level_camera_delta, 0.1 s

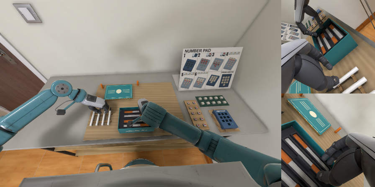R 11 489 255, 1 100 3, -18 -3 98, 25, tips 15 27 124, 24 67 126, 6 67 125. L -209 489 259, 3 100 0, -100 3 -7, 9, tips 16 -30 125, 16 -64 126, 6 -43 74. Base. Camera 1392, 0 78 62, 100 0 0

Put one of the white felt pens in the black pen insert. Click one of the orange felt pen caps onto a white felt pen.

R540500509499480500501t500499500i500501500m500500500 L512522497500501504499t500499500i500499500m500500500
